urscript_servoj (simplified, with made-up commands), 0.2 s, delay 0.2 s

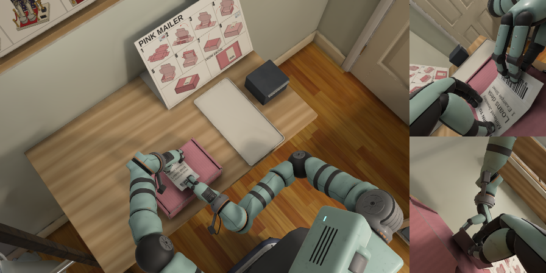R joints 62 15 -70 107 3 -108 110, 513 81 956, 77 5 -64, 63 15 76, 0, tips 13 35 104, 18 44 105, 3 42 105. L joints 117 40 -129 68 -16 52 84, 592 82 945, 1 0 -100, -9 100 0, 36, tips 13 -14 104, 17 -63 105, 3 -63 105. Torso joints 219. Base. Camera 217 257 2222, 28 -23 -93, -64 -77 0
right: servoj([1.0859, 0.2668, -1.2145, 1.8624, 0.0525, -1.8822, 1.9129])
right: rq_move(255)
right: set_thumb([0.013, 0.035, 0.104])
right: set_index([0.018, 0.044, 0.105])
right: set_middle([0.003, 0.042, 0.105])
left: servoj([2.0412, 0.6959, -2.2468, 1.1926, -0.2742, 0.9148, 1.4648])
left: rq_move(140)
left: set_thumb([0.013, -0.014, 0.104])
left: set_index([0.017, -0.063, 0.105])
left: set_middle([0.003, -0.063, 0.105])
set_torso([0.219])
set_base([0.000, 0.000, 0.0000])

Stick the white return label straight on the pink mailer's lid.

right: servoj([1.0875, 0.2669, -1.2127, 1.8628, 0.0542, -1.8822, 1.9116])
right: set_thumb([0.013, 0.033, 0.104])
right: set_index([0.018, 0.045, 0.105])
right: set_middle([0.003, 0.043, 0.105])
left: servoj([2.0320, 0.6937, -2.2442, 1.1889, -0.2733, 0.9132, 1.4598])
left: rq_move(141)
left: set_thumb([0.013, -0.015, 0.104])
left: set_index([0.017, -0.064, 0.105])
left: set_middle([0.003, -0.064, 0.105])
set_base([0.000, 0.000, 0.0001])
